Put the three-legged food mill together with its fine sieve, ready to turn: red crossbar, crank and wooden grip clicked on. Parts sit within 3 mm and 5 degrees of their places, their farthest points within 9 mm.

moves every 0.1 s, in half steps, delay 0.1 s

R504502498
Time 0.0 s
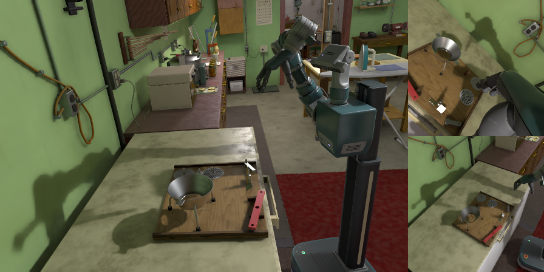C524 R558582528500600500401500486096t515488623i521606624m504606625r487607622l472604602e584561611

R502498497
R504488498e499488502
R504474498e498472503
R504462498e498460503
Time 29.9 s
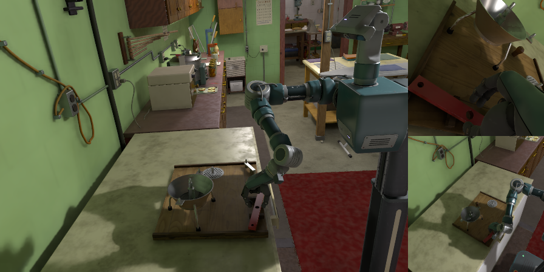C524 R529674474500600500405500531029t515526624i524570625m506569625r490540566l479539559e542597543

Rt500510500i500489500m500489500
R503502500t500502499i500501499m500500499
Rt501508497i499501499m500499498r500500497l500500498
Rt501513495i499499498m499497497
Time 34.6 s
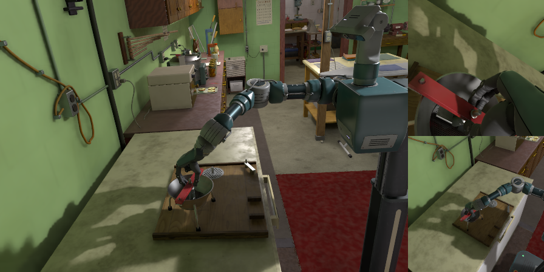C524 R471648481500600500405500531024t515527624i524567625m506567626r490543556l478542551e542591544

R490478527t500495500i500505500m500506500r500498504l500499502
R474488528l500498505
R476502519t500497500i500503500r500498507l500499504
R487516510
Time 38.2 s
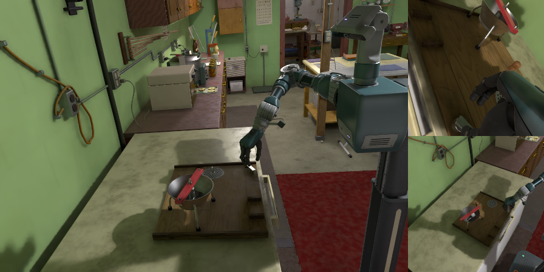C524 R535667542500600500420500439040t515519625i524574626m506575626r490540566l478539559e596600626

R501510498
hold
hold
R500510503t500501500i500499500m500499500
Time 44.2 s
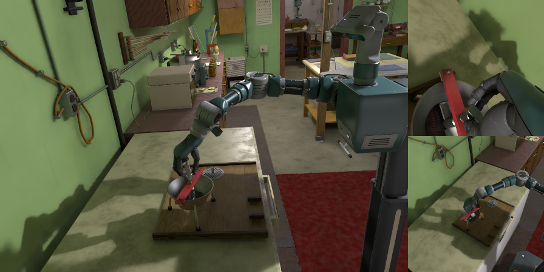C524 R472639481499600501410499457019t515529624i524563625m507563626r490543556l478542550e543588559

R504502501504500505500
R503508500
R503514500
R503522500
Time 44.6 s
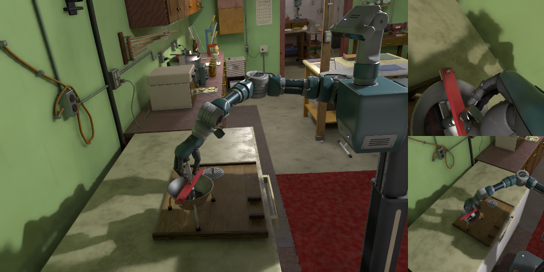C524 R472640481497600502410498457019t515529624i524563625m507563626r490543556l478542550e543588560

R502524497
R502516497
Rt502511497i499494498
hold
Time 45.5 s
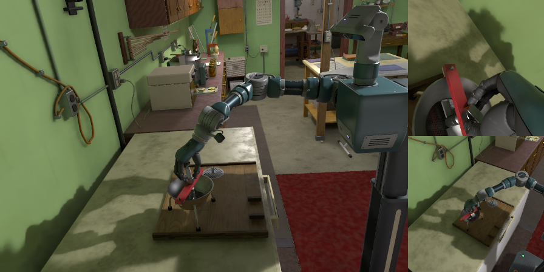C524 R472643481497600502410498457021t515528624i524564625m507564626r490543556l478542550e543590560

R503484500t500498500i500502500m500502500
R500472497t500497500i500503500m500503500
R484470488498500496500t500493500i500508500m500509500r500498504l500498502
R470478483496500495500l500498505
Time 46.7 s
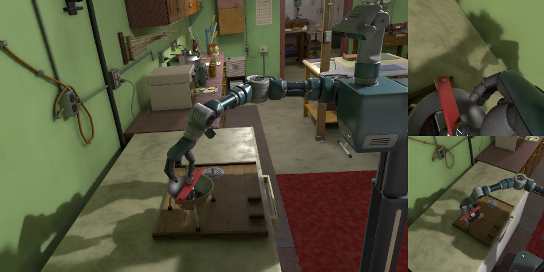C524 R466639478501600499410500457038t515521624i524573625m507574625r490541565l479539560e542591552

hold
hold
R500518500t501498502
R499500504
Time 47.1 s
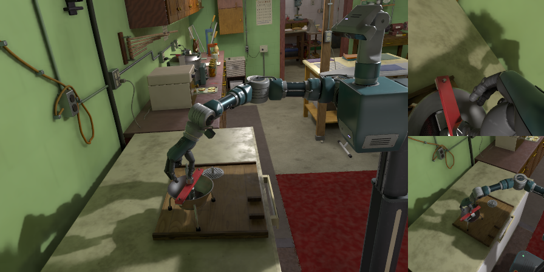C524 R466639478502600500410501457037t515521624i524573625m507574625r490540566l479539560e542591551

R498474523500504503500
R497452548499506504500t500495500i499503500m499503500
R497456575499508504500t500497499
R494486595499510502500
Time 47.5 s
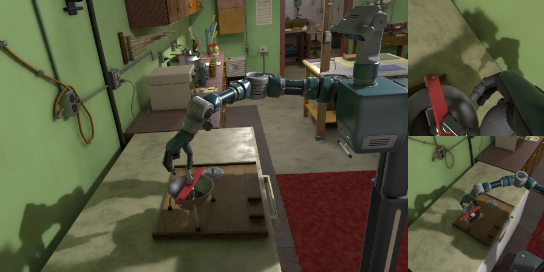C524 R465632487500600500408500460044t516517625i523576625m506576625r490540566l479539560e543587560

R491512603500510500500i500501500
R490526602500510500500t499500500e515502563
R491538596500510500500
R491546590500510500500
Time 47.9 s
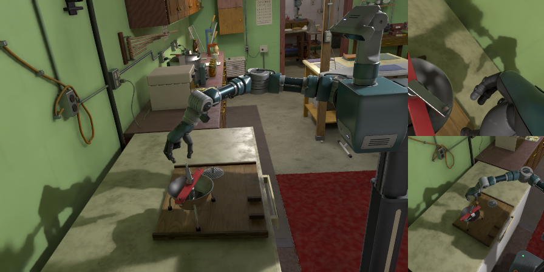C524 R462637510500600499405500468045t515516624i523577625m506577625r490540566l479539560e547588575

R493564580503510500500
R494578565503508500500
R496586542500508500500
R499586524500508500500
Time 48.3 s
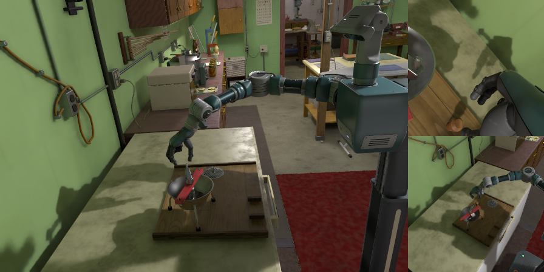C524 R460652524500600500403500474045t515516624i523577625m506577625r490540566l479539560e549595582

R501568508
R502546501
R504522498500502500500
hold
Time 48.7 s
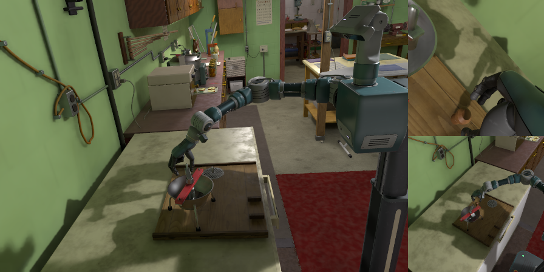C524 R460663526501600500403500476045t515516624i523577625m506577625r490540566l479539560e549600582

R502500497
hold
R501502498t500501500
R498510499t501505500i500498500m500498500l500500499
R496518499t500501500i500499500m500499500l501500500
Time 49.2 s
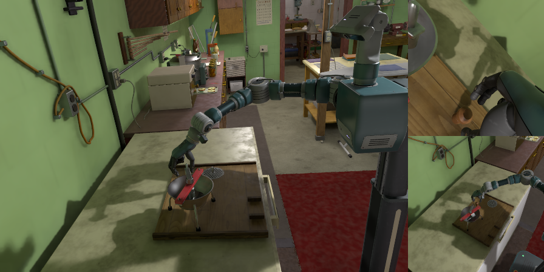C524 R460664526500600500403500477043t515518624i523576625m506576625r490540566l479539560e549601581

R497528498t500504500i500498500m500498500l500500499
R498532499i500497500m500498500l500500501
R500528497t500508500i500492500m500493500
R501520498t500511500i500488500m500489500
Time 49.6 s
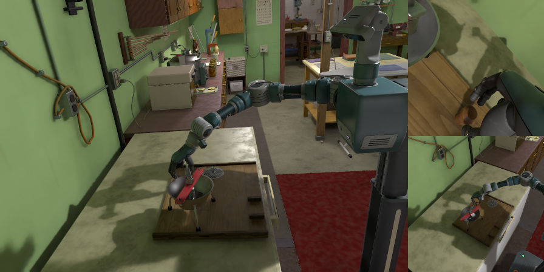C524 R459670526501600500403501477035t515522625i523572625m506573625r490540566l479539560e548604580

R503512500t500511500i500488500m500489500
Rt500508500i500491500m500489500
Rt501504498i500499499m500500499l500500499
Rt501510497i499498498m500500498r500500498l500500498
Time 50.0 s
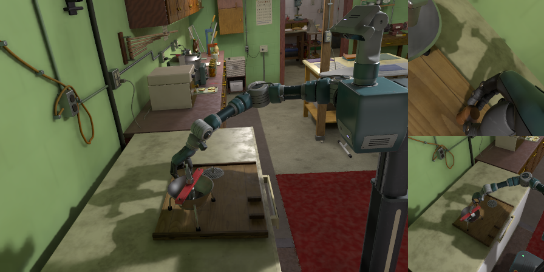C524 R459671526500600500403500477024t515526626i524564626m506565626r490540566l479539560e548605580

Rt501514496i499497498m500498498r500500497l501500497
R502502497i499495498m500496498r500500497
Ri499493498m500494498r500500497l501501497
Rr500500497
Rr500500497l500500498
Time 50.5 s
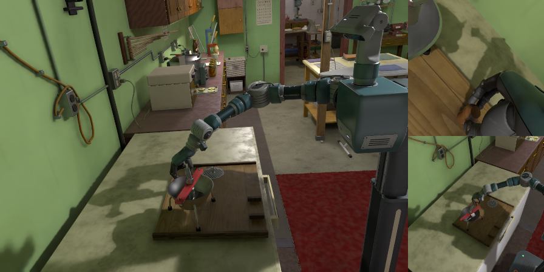C524 R459671526500600500403500477023t515528624i524566625m506567625r490540562l479540556e548605580

Rr500500497l500500498
R502492497
R502476497r500501497l500501498
R501448498
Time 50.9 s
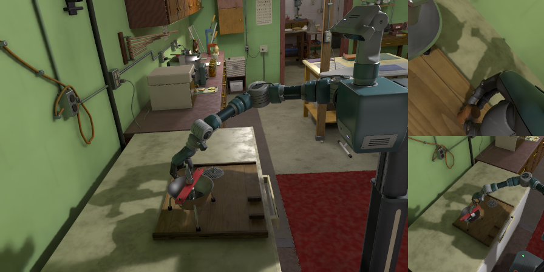C524 R459670526501600500403501477023t515528624i524566625m506567625r490540559l479540554e548604580

R501420498
R503398492t502512497r499501499l500501498
R507392483
R511394468
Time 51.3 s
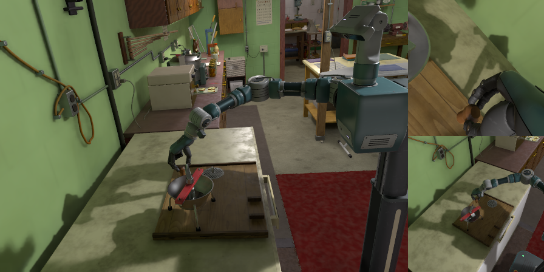C524 R459652525500600500403500477023t515528624i524566625m506567625r490541557l478541552e549594581

R517400453t501512497r500502499
R523410435
R528422421
R531438411
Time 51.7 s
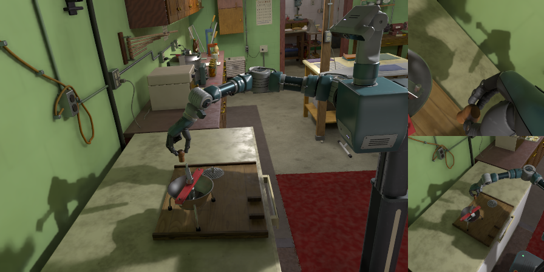C524 R463631514500600500403500477023t515528624i524566625m506567625r490543556l478541551e548584576

R531452408
R526476425
R518502451e494486468
R509516477
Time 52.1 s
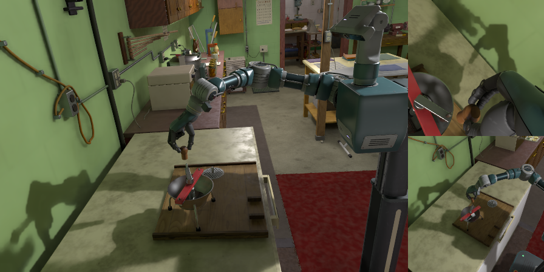C524 R468623497500600500403501477023t515528624i524566625m506567625r490543556l478541551e546579567

R504510491499500502500
hold
hold
hold
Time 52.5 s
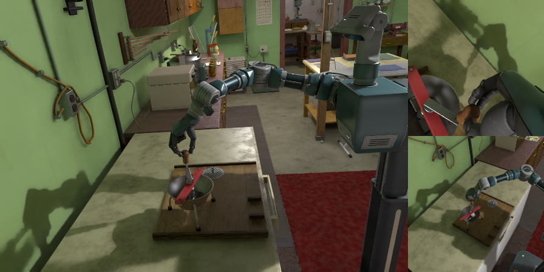C524 R469624496500600500403500477023t515528624i524566625m506567625r490543556l478541551e546579567

R501504498501500498500
R501508498
R502514497
R504518498
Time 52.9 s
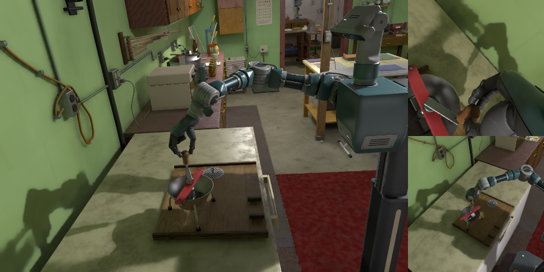C524 R469626496501600500403501477023t515528624i524566625m506567625r490543556l478541551e546580566

R504522498
R503522500
R503520500
R502512497
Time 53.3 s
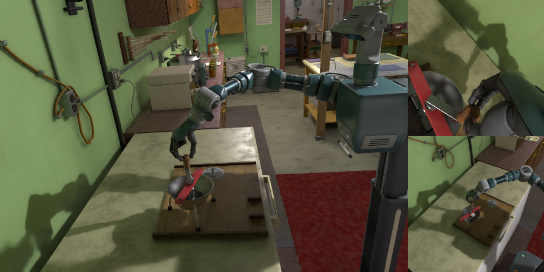C524 R469630496501600500403501477023t515528624i524566625m506567625r490543556l478541551e546582567

R502506497
hold
R503502500
Rt500509498i499495499m500496499
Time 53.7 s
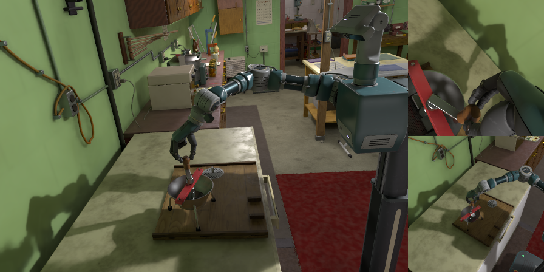C524 R469631496501600500403501477023t515528624i524566625m506567625r490543556l478541551e545582567

R503500500t500503500i500498500m500499500
Rt500499500i500501500m500501500
R502498497t500499500i500501500m500501500
R502494497t500498500i500502500m500502500
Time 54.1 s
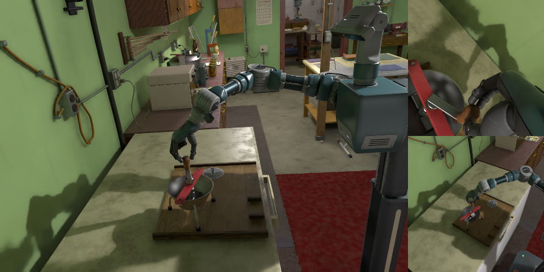C524 R469631496501600500403501477027t515526625i524567626m506568625r490543556l478541551e545582567

R502482497t500498500i500503500m500502500
R498470499t500494500i500506500m500506500r500499501l500499501
R481472496t500493500i500507500m500506500r500499502l501497503
R462484494r500498506l500498505
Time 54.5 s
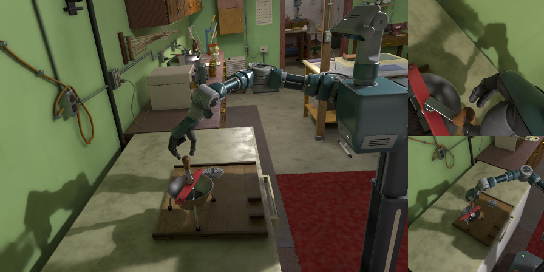C524 R467625496501600500403501477037t515521625i524573626m506574625r490542557l478540552e545580565

R465504494499500502500r500499504
R481518496r500499507l500500502
R497524498r500499505l500501503
R501524498502500501500r500499503
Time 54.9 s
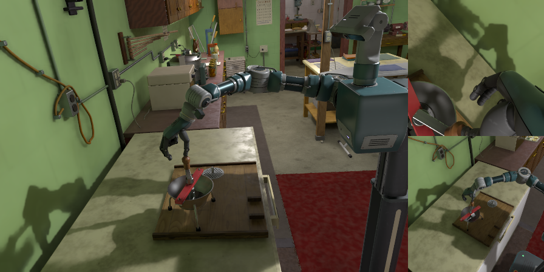C524 R461627495500600499403500477042t514518625i524576626m506575625r490540565l478539556e544582561

R504530498r500500501
R502538497r500500501l501500501
hold
R501536498t502499500l501500501
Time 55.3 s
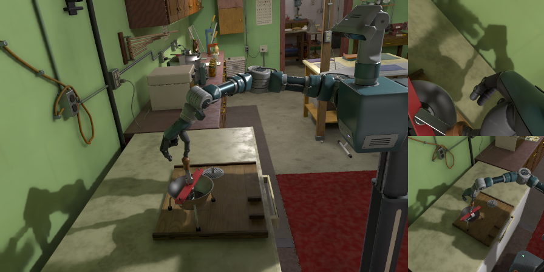C524 R462628495500600500403500476042t514518624i524576626m506575625r490540566l479540558e544583560

R501536498t503499500l500499501
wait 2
R501538498
R501542498t504500502
hold
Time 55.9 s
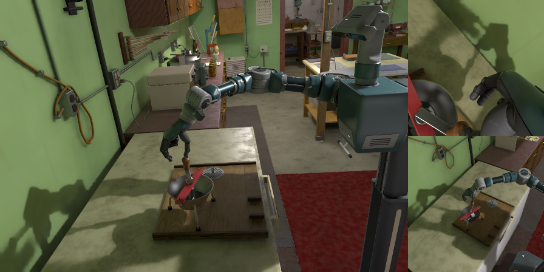C524 R462628495501600500403501476042t513519623i524576626m506575625r490540566l478539559e544583559

hold
Rt505497502
Rt506496502
R500540497
R501524496t507496502
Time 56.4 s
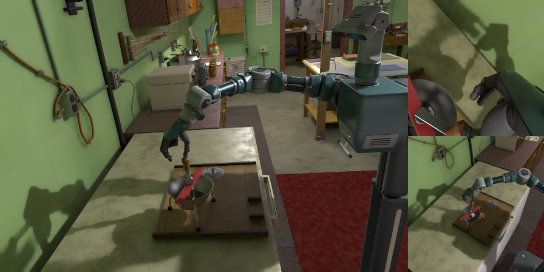C524 R461628495501600500403501476041t513520624i524576626m506575625r490540566l478539559e544583559

R502504497t507496502
R507464498t507496501
R517424500t506496500i500502500m500502500
R538402506t498494499i500507500m500508500
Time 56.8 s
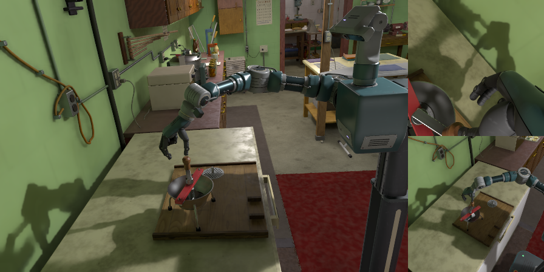C524 R462620495501600500403501476046t520515626i524576626m506576625r490540566l478539559e545579560

R550410510t495493499i500509500m500510500
R543434509m500507500
R529460504
R514482501
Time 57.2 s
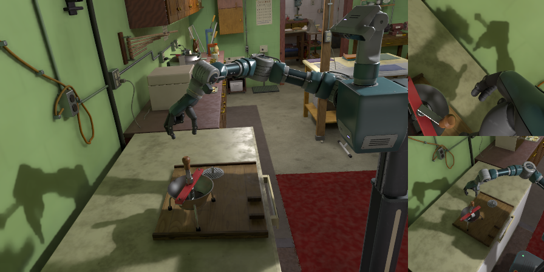C524 R471605497500600500403500477061t516509625i524585626m506585625r490540566l478539559e548571566

hold
hold
hold
hold
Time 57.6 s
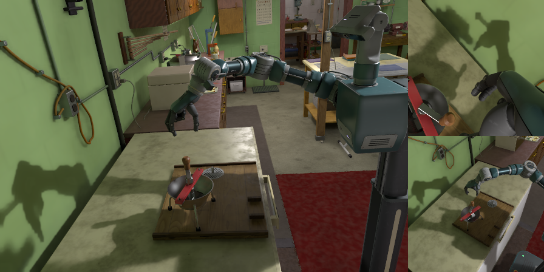C524 R471604497500600500403500477061t516508625i524585626m506585625r490540566l478539559e549570566

R504502498
hold
hold
hold
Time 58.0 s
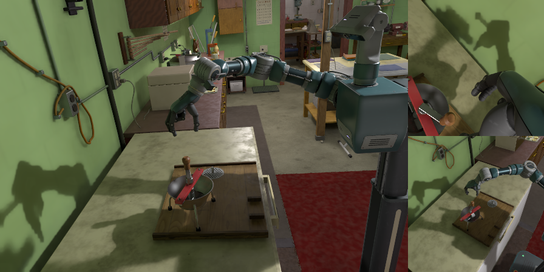C524 R471604497500600500403500477061t516508625i524585626m506585625r490540566l478539559e549570566

hold
hold
hold
hold
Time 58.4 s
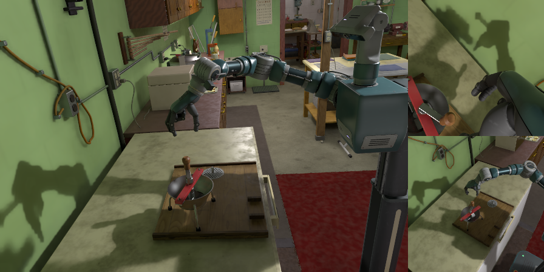C524 R471604497500600500403500477061t516508625i524585626m506585625r490540566l478539559e549570566

done
